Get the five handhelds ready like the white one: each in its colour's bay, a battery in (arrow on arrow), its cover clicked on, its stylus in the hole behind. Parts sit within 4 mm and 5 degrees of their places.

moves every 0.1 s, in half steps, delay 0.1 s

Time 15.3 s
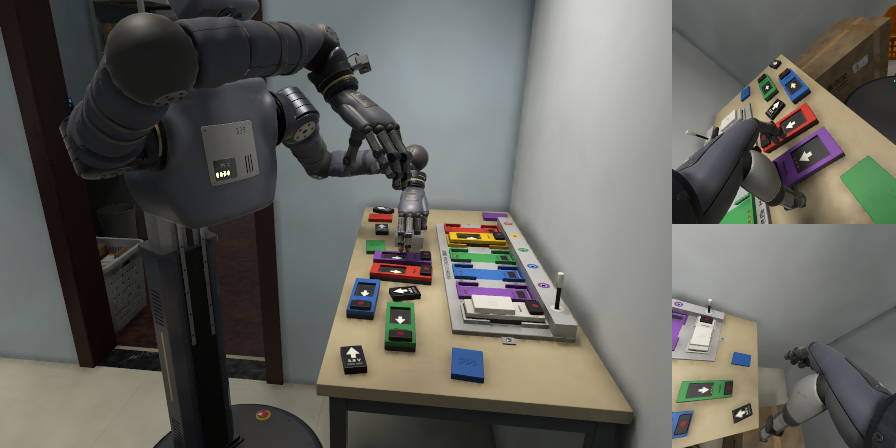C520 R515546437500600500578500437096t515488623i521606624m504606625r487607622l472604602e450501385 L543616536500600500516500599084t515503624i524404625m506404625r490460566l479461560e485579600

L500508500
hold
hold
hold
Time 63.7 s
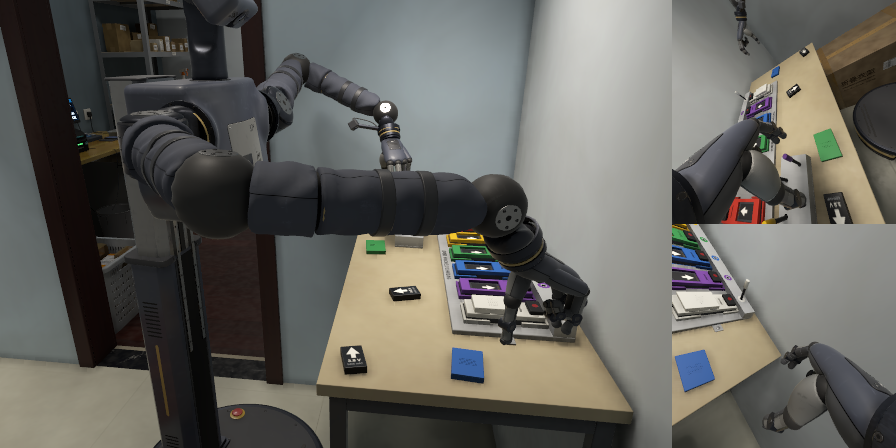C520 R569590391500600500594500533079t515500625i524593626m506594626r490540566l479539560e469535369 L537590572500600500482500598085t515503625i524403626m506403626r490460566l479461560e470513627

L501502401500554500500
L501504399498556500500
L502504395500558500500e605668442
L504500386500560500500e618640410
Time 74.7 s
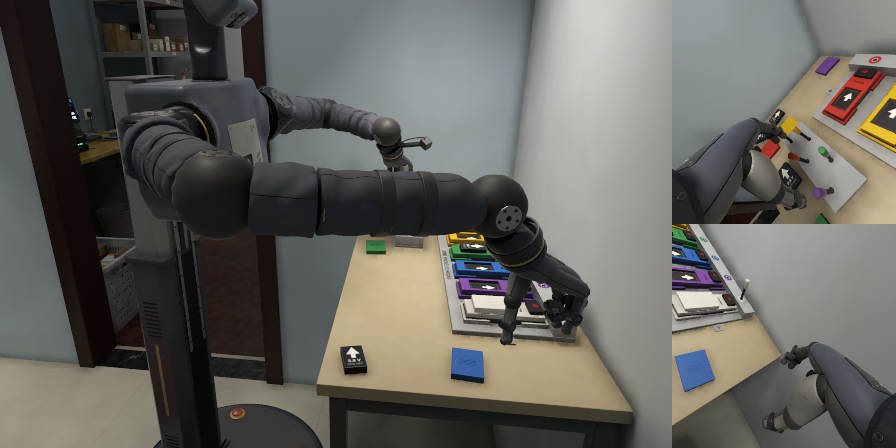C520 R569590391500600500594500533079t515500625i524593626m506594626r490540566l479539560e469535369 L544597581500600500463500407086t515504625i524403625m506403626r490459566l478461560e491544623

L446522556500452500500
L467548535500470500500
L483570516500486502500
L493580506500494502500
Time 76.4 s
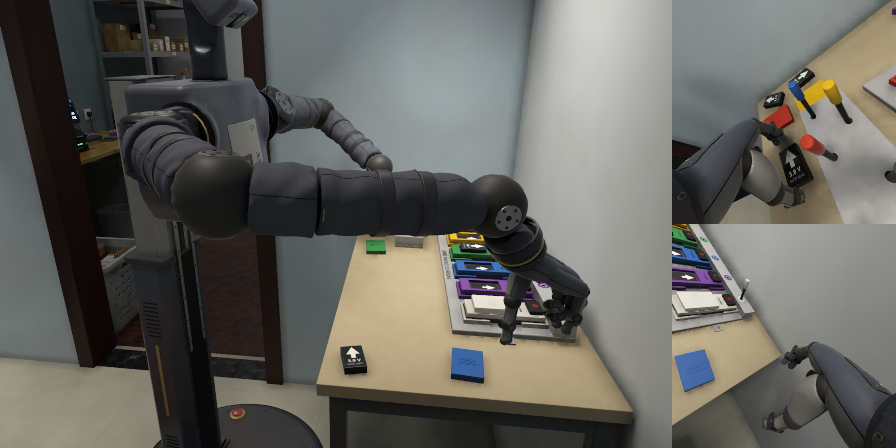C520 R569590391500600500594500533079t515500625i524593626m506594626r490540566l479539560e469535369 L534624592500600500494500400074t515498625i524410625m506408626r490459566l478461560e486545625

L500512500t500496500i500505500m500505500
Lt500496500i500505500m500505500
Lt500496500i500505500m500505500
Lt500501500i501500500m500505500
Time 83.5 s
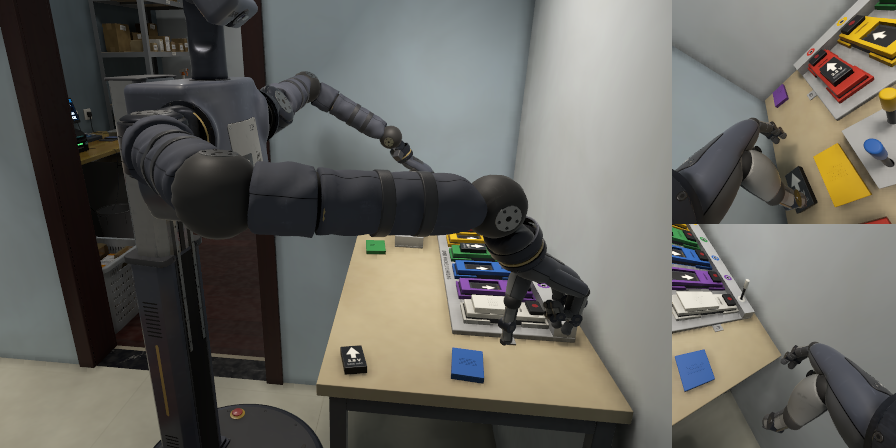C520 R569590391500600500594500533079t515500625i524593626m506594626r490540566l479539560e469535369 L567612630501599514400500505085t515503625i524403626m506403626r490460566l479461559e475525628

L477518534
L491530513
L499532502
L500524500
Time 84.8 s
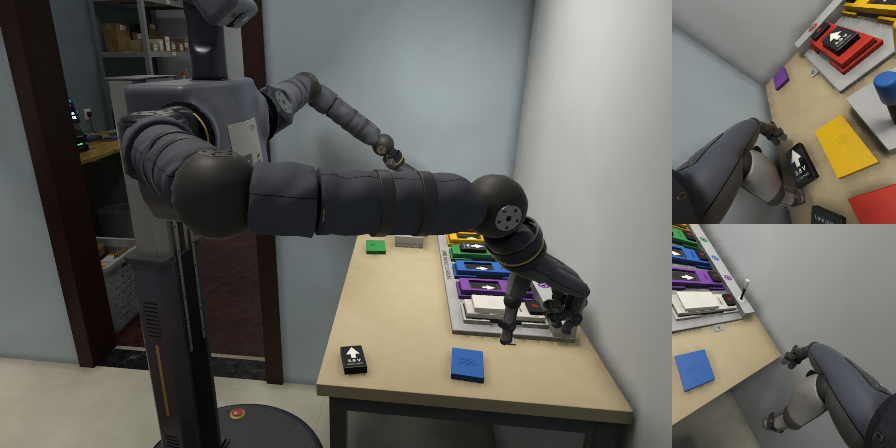C520 R569590391500600500594500533079t515500625i524593626m506594626r490540566l479539560e469535369 L563620637500599516400500502077t515499625i524407626m506407626r490460566l479461559e475525628

L500530502t500496500i500504500m500505500
L500524502t500496500i500503500m500505500
Lt500496500i500504500m500505500
Lt500496500m500505500
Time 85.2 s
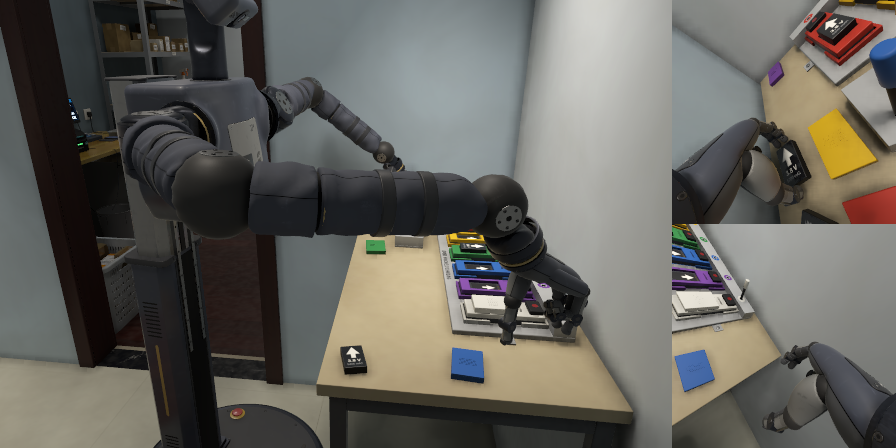C520 R569590391500600500594500533079t515500625i524593626m506594626r490540566l479539560e469535369 L564626637500599516400500502067t515494625i524411626m506413626r490460566l479461559e477529628

L500500500t500496500i500504500m500505500
Lt500501500i500504500m500500499
Li500504500
Li500504500
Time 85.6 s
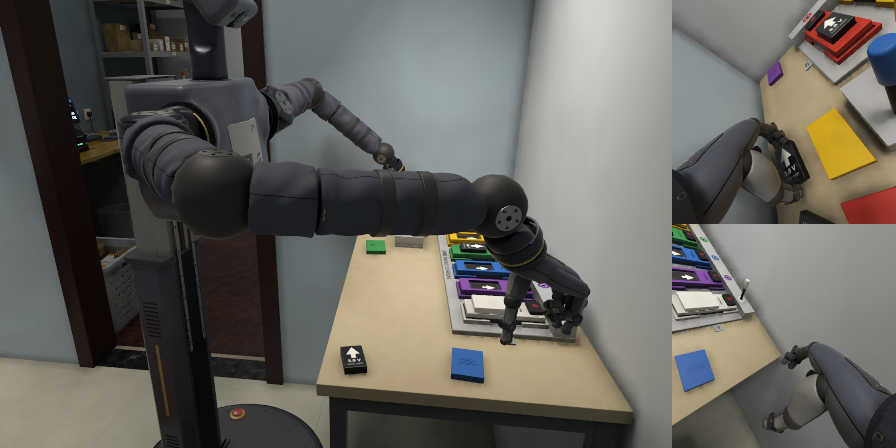C520 R569590391500600500594500533079t515500625i524593626m506594626r490540566l479539560e469535369 L564627637500599516400500502063t515494625i524416626m506416625r490460566l479461559e477529628

Lt500493500i500501500m500503500
Lt501479498i499507499m500510499r500500498l500500498
Lt502467495i499514498m500515497r500500497
Lt502465494i499517498m500517497r500500497l501500497
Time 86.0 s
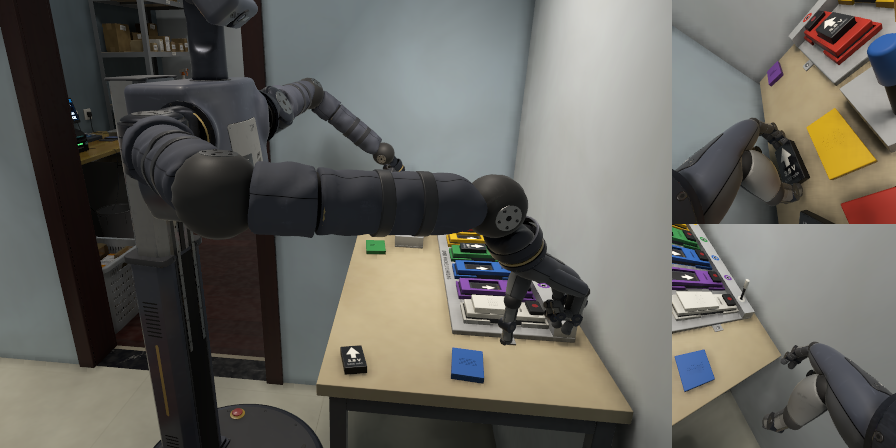C520 R569590391500600500594500533079t515500625i524593626m506594626r490540566l479539560e469535369 L564627637500599516400500502059t515491624i524417625m506417625r490460564l479461558e477529628

Lt502464493i499519498m499519496r500500497
Li498519497r500500497l501499498
Lt502464492r500500497l500500498
Lr500500497l500500498
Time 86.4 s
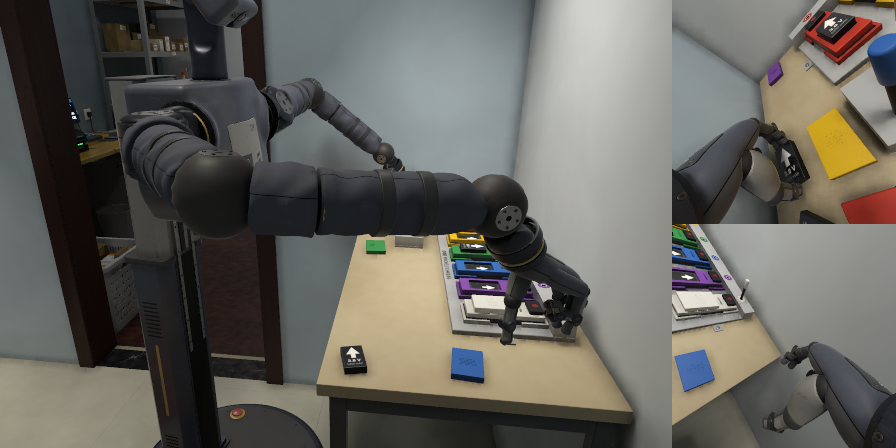C520 R569590391500600500594500533079t515500625i524593626m506594626r490540566l479539560e469535369 L564627637500599516400500502058t515491625i523418625m506418625r490460561l479460555e477529628

hold
Lr500499497l500499498
L500494500
L500480500
L500450500r500499499l500499499
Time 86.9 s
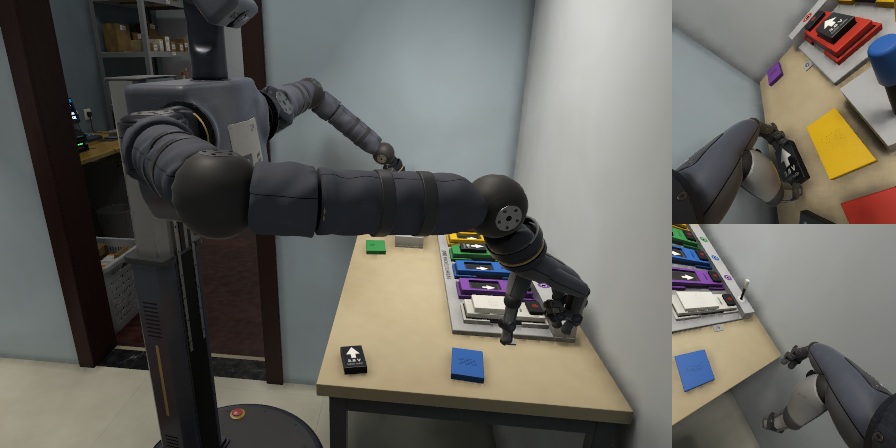C520 R569590391500600500594500533079t515500625i524593626m506594626r490540566l479539560e469535369 L564626637500599516400500502058t515491624i523418625m506418625r490459558l479460553e477529628

L500424498
L500408492
L506410480r499499499l500499499
L516432457498502499500
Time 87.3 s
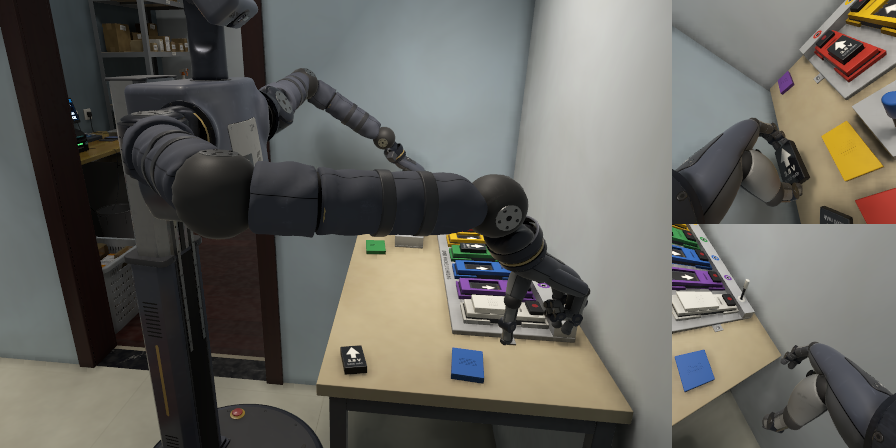C520 R569590391500600500594500533079t515500625i524593626m506594626r490540566l479539560e469535369 L564608636501599516400500502058t515491624i523418625m506418625r490459557l478459552e471519628

L525460432496504499500
L535484407496504499500
L543498389495504497500
L545502378493506496500
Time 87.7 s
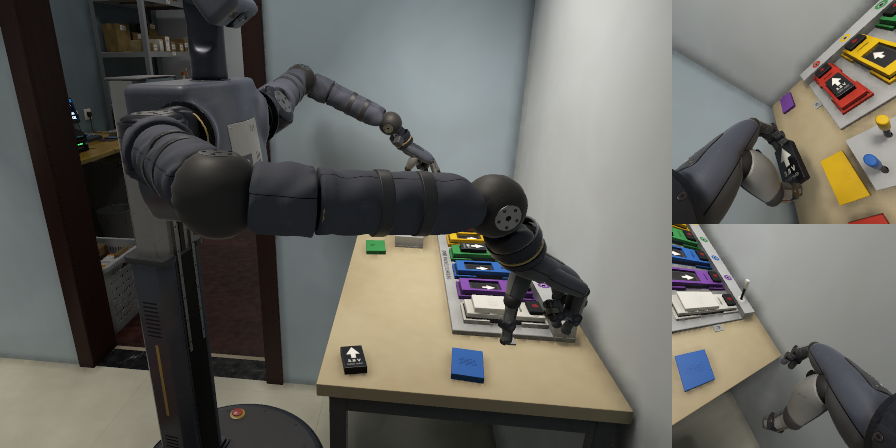C520 R569590391500600500594500533079t515500625i524593626m506594626r490540566l479539560e469535369 L570600619502599513400501505058t515491624i523418625m506418625r490458556l478458551e474523628

L546502376493506496500
L546502376493506498500
L547502378493506498500
L547500378495506495500
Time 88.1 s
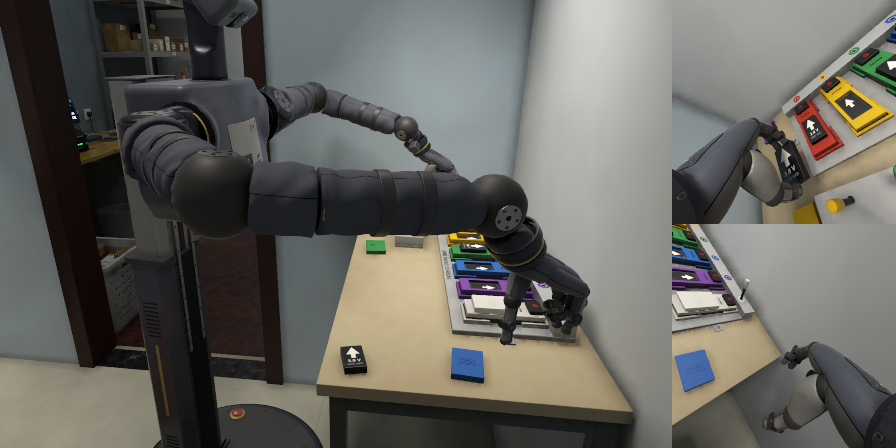C520 R569590391500600500594500533079t515500625i524593626m506594626r490540566l479539560e469535369 L579601595505600509400504509058t515491624i523418625m506418625r490458556l478458551e482535627

L545502380495506495500e567570461
L540502392495506497500
L534504410495504497500
L521520440
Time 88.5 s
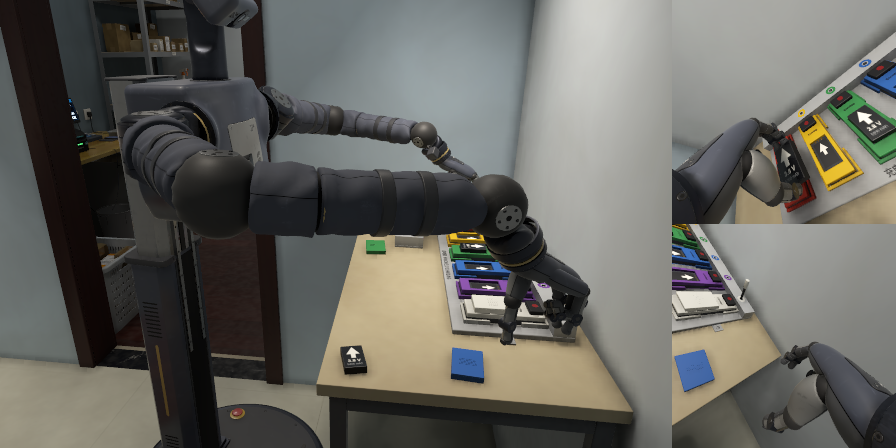C520 R569590391500600500594500533079t515500625i524593626m506594626r490540566l479539560e469535369 L590601567508600504401507513058t515491624i523418625m506418625r490458556l478458551e500553616

L511538467498502499500
L505556485
L501566496
L500552500
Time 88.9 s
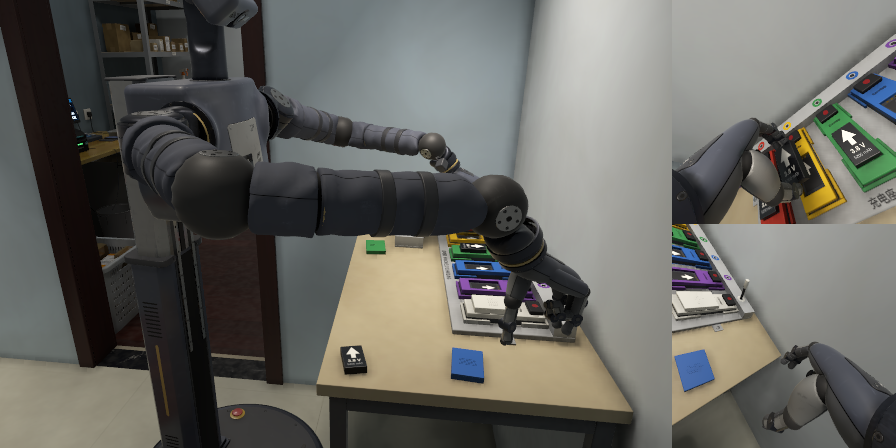C520 R569590391500600500594500533079t515500625i524593626m506594626r490540566l479539560e469535369 L593610560508600502401508514058t515491624i523418625m506418625r490458556l478458551e502559613

L498530500
L498512500
hold
hold
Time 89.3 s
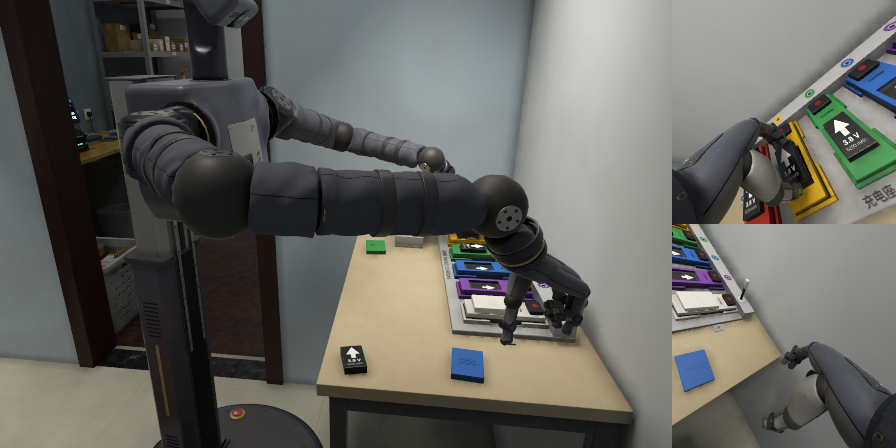C520 R569590391500600500594500533079t515500625i524593626m506594626r490540566l479539560e469535369 L593616560508600502401508514058t515491624i523418625m506418625r490458556l478458551e502560612

hold
L500506502502500500500
L500510502504500499500
L500512500
L498510500
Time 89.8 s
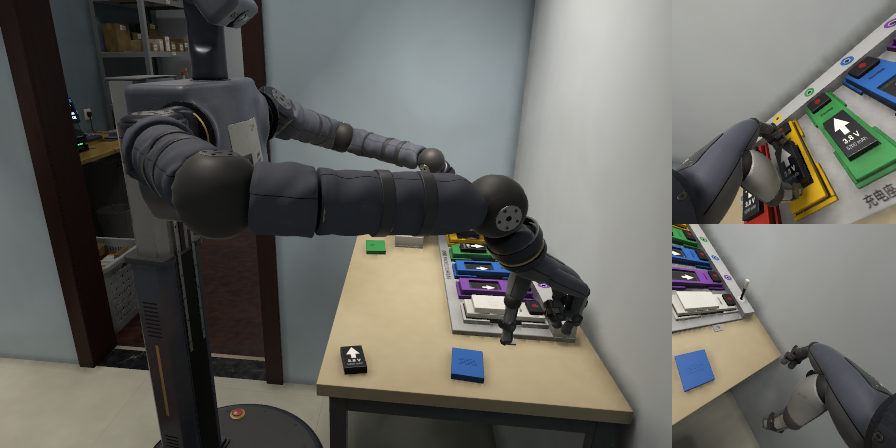C520 R569590391500600500594500533079t515500625i524593626m506594626r490540566l479539560e469535369 L593617560509600504401508514058t515491624i523418625m506418625r490458556l478458551e502561612

L495506505
L494504508502500501500
L497506505509500504500
L500508498516500506500
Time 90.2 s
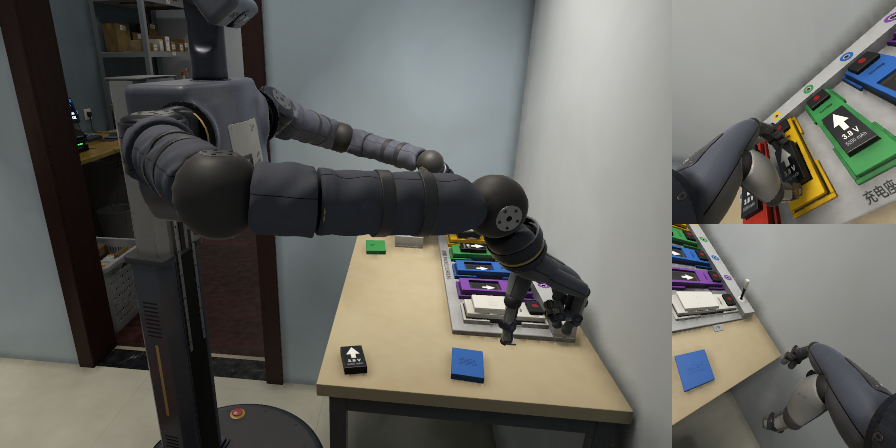C520 R569590391500600500594500533079t515500625i524593626m506594626r490540566l479539560e469535369 L592618561508600506401507514058t515491624i523418625m506418625r490458556l478458551e502561612

L502510493518500508500t501464492m500519495r500499500
L504508493516500506500
L503506495509500504500
hold
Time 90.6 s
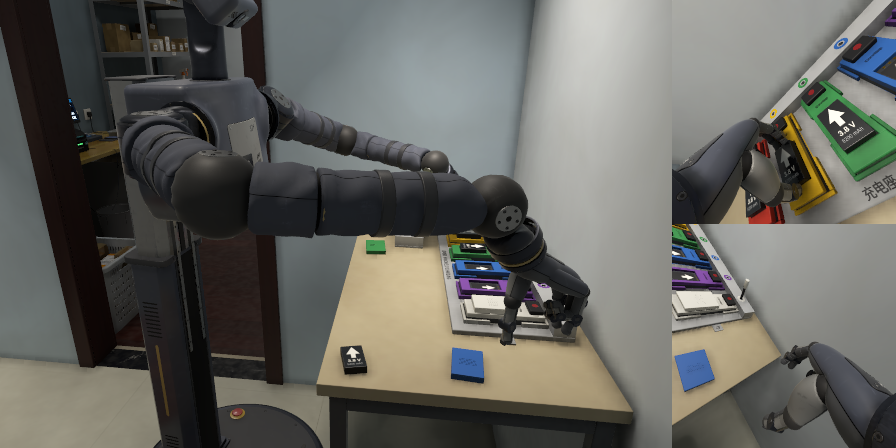C520 R569590391500600500594500533079t515500625i524593626m506594626r490540566l479539560e469535369 L593619560503598517401501515058t514491624i523419625m506418625r490457556l478458551e506563608

hold
L500506500t501472496i500513499m500514497
L500504500t500490500i500504500m500505500
L500502500t500501500i500499500m500499500
L500500500t500502500i500498500m500498500
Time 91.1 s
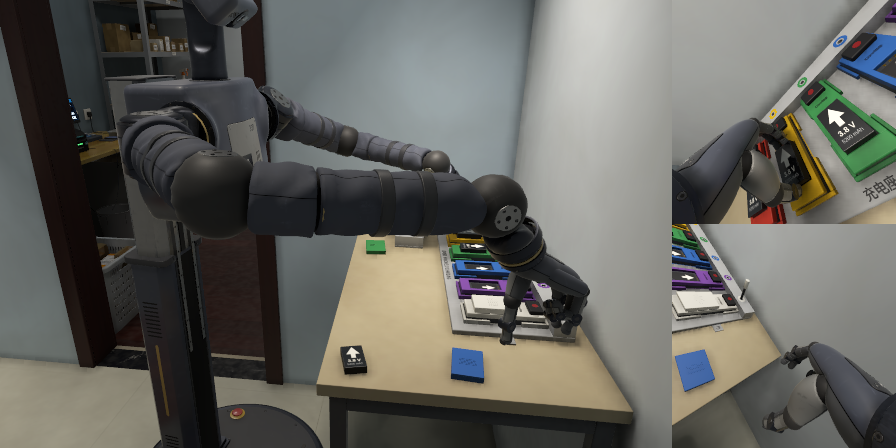C520 R569590391500600500594500533079t515500625i524593626m506594626r490540566l479539560e469535369 L593619560503598518401501515059t514492624i524418625m506418625r490457556l478458551e506563608

L500492500t500502500i500496500m500497500
L500478500t500503500i500496500m500496500
L500450500t501509500i500489500m500489500r500502503l501502503
L499424502500498500500t501509500i500489500m500489500r500502507l501503504
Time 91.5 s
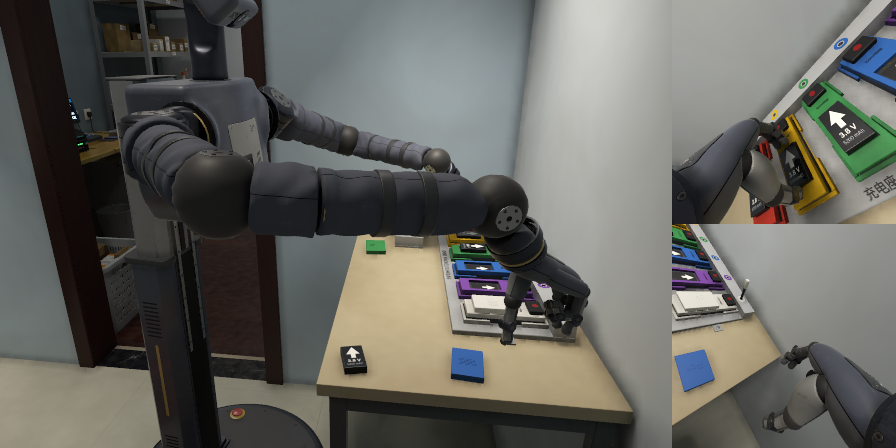C520 R569590391500600500594500533079t515500625i524593626m506594626r490540566l479539560e469535369 L593615560503598518401500515068t514496624i524413625m506413625r490457556l478458551e506561609

L494418510498492500500m500492500r500500505l500501503
L486428520498482500500t500501500r500500502l500501502
L473454541498460500500r500500502l500500502
L459482561496442501500
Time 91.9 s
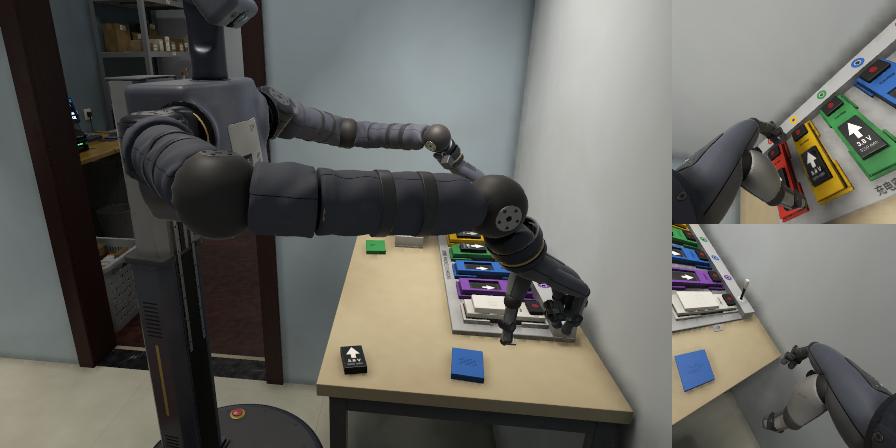C520 R569590391500600500594500533079t515500625i524593626m506594626r490540566l479539560e469535369 L591598564501599517400501504085t515504624i524404625m506404625r490459562l478460555e505556612

L449496580496426499500r500500502l501500502e474474527
L441502590496414499500r500500502e470476528
L438502595495410497500r500500502l500500502
L437502597495408497500l500500502
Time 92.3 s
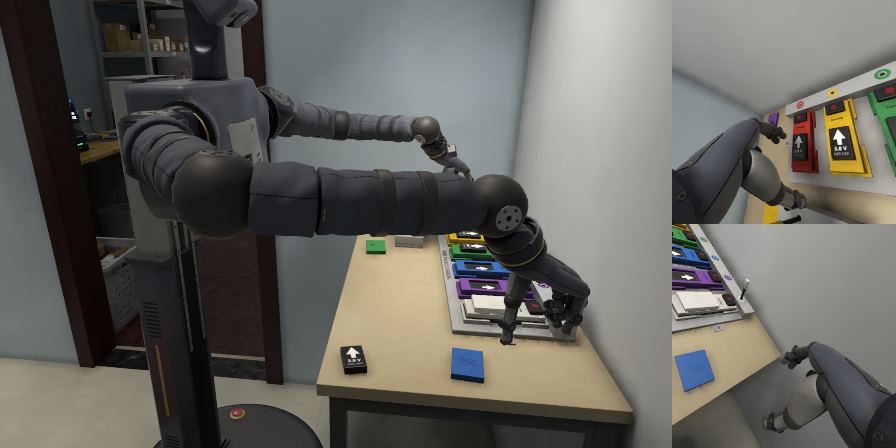C520 R569590391500600500594500533079t515500625i524593626m506594626r490540566l479539560e469535369 L579597581494599511414501448085t515504624i524404625m506403625r490459565l479461558e498551618

L437502597495408497500r500501501
L435504598497408497500
L435504598499408496500
L435504598499408496500
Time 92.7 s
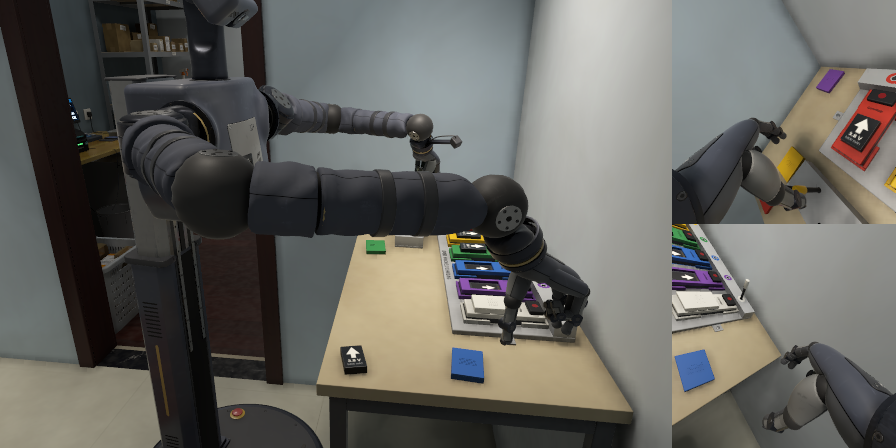C520 R569590391500600500594500533079t515500625i524593626m506594626r490540566l479539560e469535369 L566597599493600504459500409085t515504624i524404625m506403625r490460566l478461559e493547621

L435502598499408496500
L434502596501410496500
L436502593503410495500
L439504589503414495500
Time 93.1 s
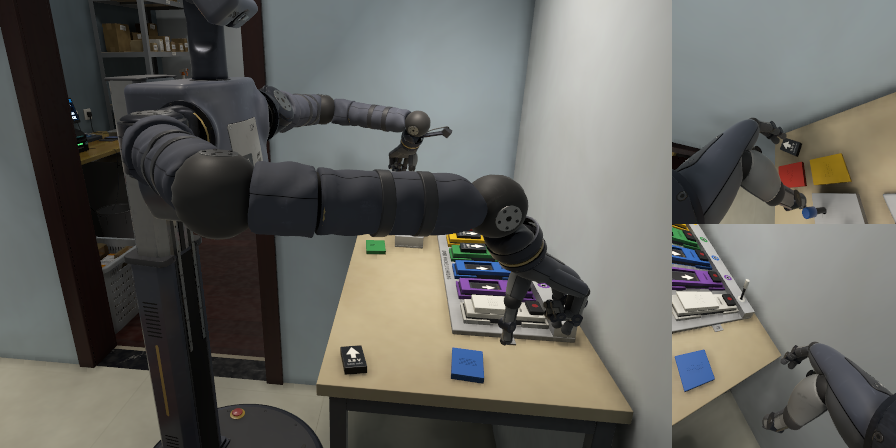C520 R569590391500600500594500533079t515500625i524593626m506594626r490540566l479539560e469535369 L550597623497600499535500406085t515504624i524404625m506403625r490460566l478461559e485538626

L448508576503428497500
L461518559501444498500
L476544537502464500500
L488568517502484500500
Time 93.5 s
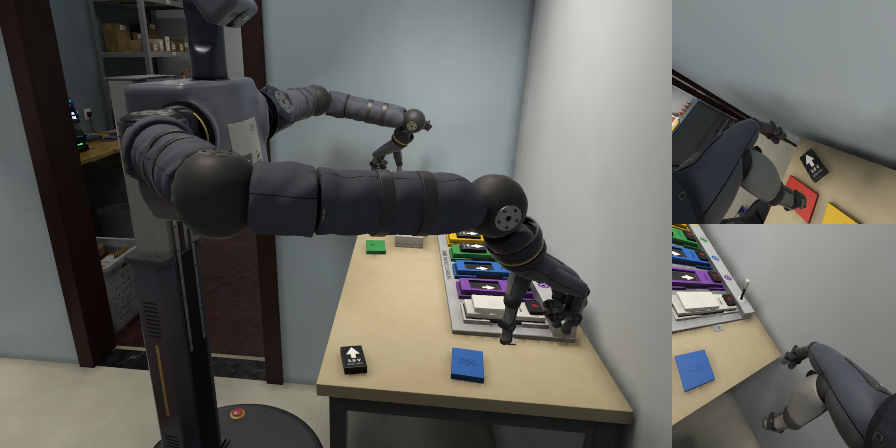C520 R569590391500600500594500533079t515500625i524593626m506594626r490540566l479539560e469535369 L540600638500600499576499435085t515504624i524404625m506403625r490460566l478461559e483535627

L495580505500494500500
L498578500
L500556500
L500530500
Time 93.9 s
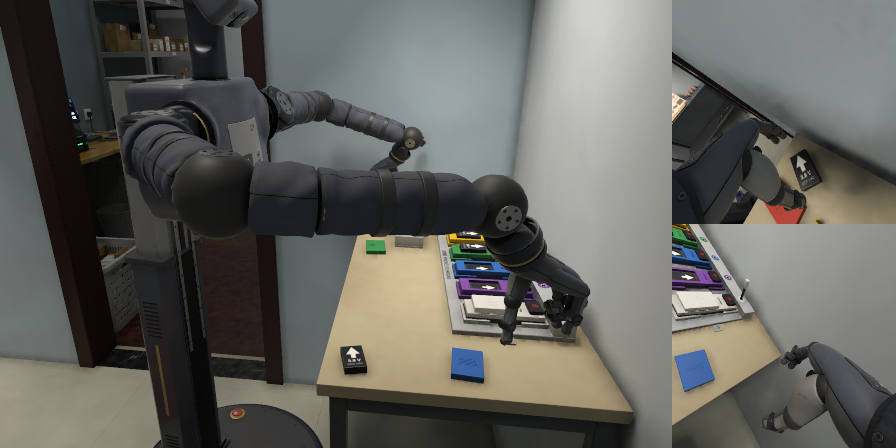C520 R569590391500600500594500533079t515500625i524593626m506594626r490540566l479539560e469535369 L539614639500600499579500439085t515504624i524404625m506403625r490460566l478461559e485540626

L500512500
hold
hold
L498510499t500496500i500504500m500504500
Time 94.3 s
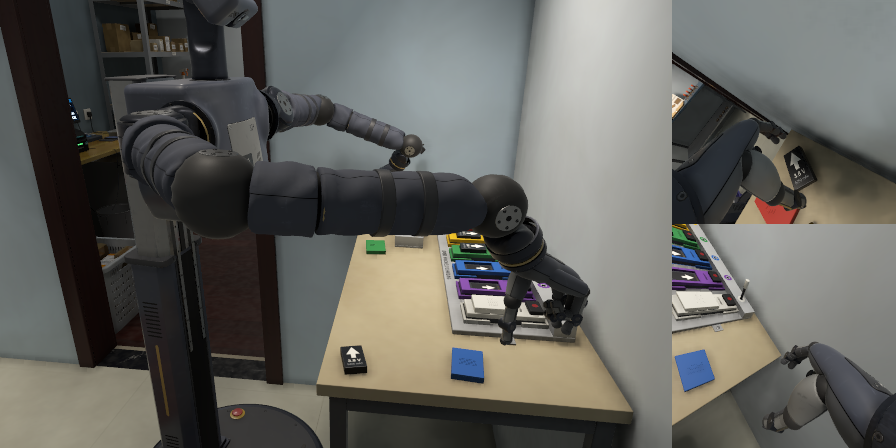C520 R569590391500600500594500533079t515500625i524593626m506594626r490540566l479539560e469535369 L539618639500600500579500439085t515504624i524404625m506403625r490460566l478461559e485542625

L498520499502502500500t500495500i500505500m500505500
L498530499t500495500i500505500m500505500
L500534498t500496500i500505500m500505500
L500530500t500496500i500505500m500505500
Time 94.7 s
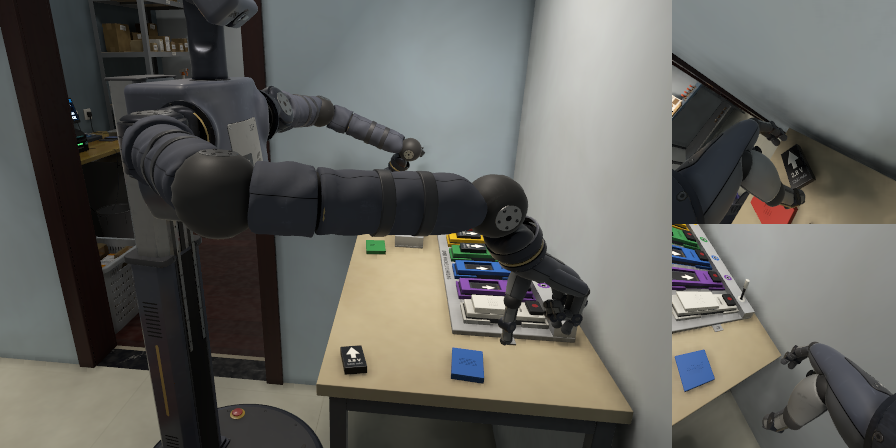C520 R569590391500600500594500533079t515500625i524593626m506594626r490540566l479539560e469535369 L539623639500600500579500438074t515498624i523409625m506409625r490460566l478461559e486544625

L500524500t500496500i500505500m500505500
Lt500496500i500505500m500505500
L498504500t500496500i500505500m500505500
Lt500496500i500505500m500505500
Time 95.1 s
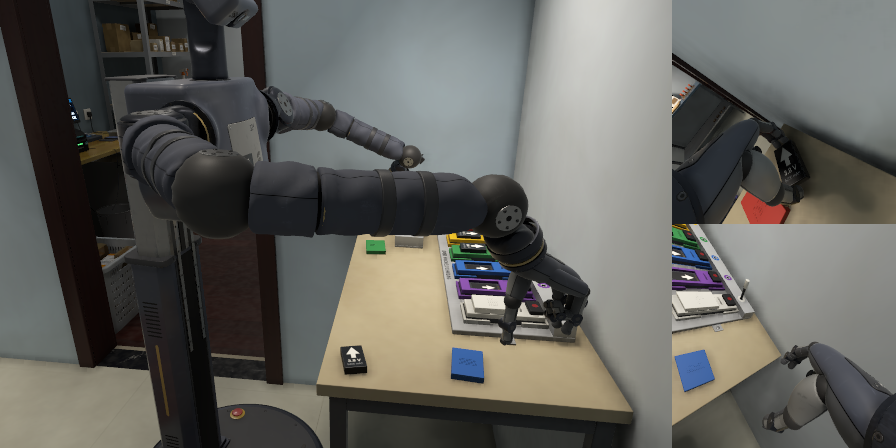C520 R569590391500600500594500533079t515500625i524593626m506594626r490540566l479539560e469535369 L539627639500600500579500438065t515494624i523415625m506414625r490460566l478461559e487546624

L500502500t500501500i501500500m500505500
Lt500493500i500503500m500503499
Lt501478498i499509499m500508498r500500498l501500498
Lt502465494i499516498m500514496r500500497
Lt502464493i499517498m500516496r500500497l501500497
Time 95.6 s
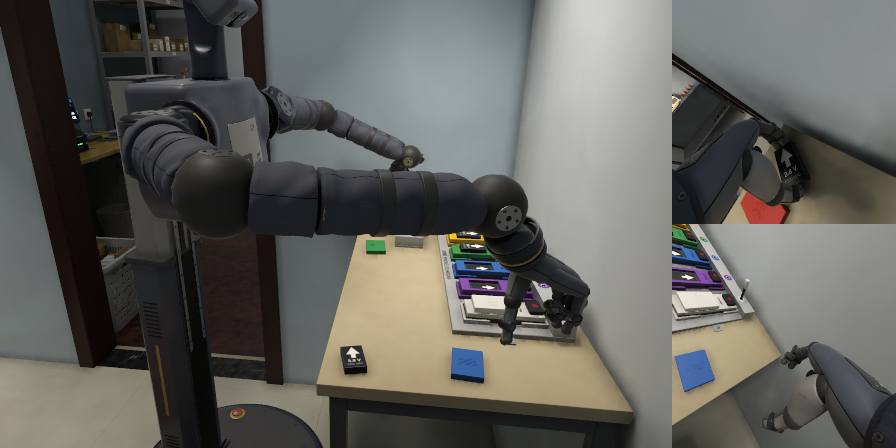C520 R569590391500600500594500533079t515500625i524593626m506594626r490540566l479539560e469535369 L539627639500600500579500438059t515492624i524418625m506418625r490460565l479461558e487546624

L500500500t502463492i498519497m500519495r500500497
L500492500r500500497l500500498
L500478500r500500497l500500498
L500450498t503464492r500500497l500499498
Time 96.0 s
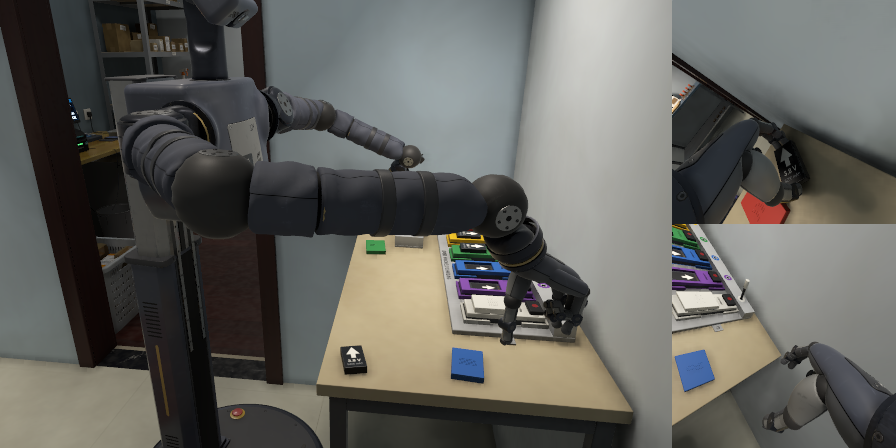C520 R569590391500600500594500533079t515500625i524593626m506594626r490540566l479539560e469535369 L539626639500600500579500438058t515491624i524418625m507418625r490460561l479460556e486545624

L500420498
L501400496500502500500r500499498l500499498
L503396487500508500500
L512410466500520500500
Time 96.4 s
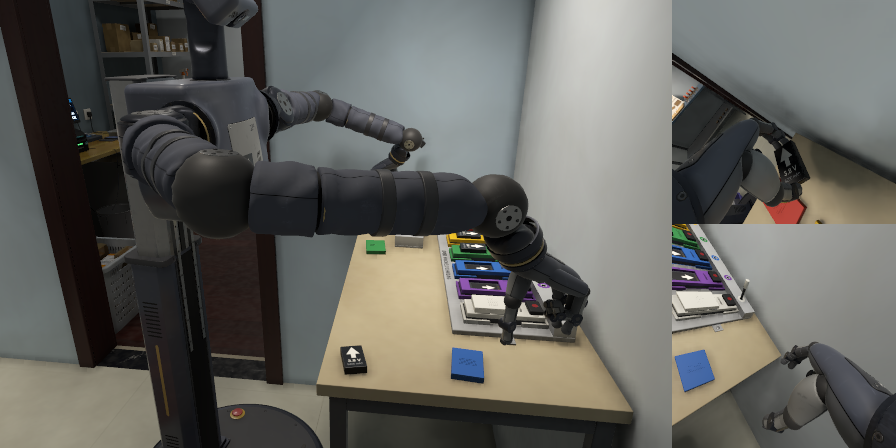C520 R569590391500600500594500533079t515500625i524593626m506594626r490540566l479539560e469535369 L539610639500600501578500438058t515491624i524418625m507418625r490460559l479459553e484537626

L521432440500534502500m499519496r500499498l500499498
L532464412502550501500
L540488390504564499500
L542500383503568497500r499498499e532534488
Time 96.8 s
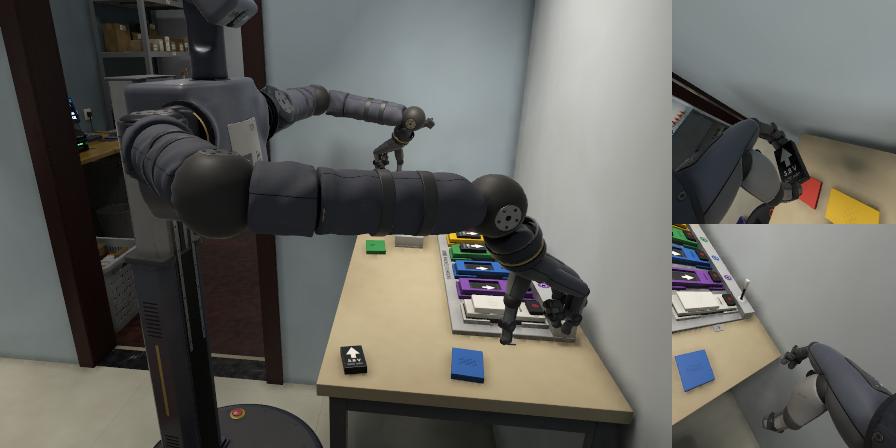C520 R569590391500600500594500533079t515500625i524593626m506594626r490540566l479539560e469535369 L544594626500600501560501420058t515491624i523418625m506418625r490459556l478458551e483535626

L541502385501566498500e538528485
L542502383501568498500e542530480
L543504379501572498500e545536475
L544504374501572496500e548534470
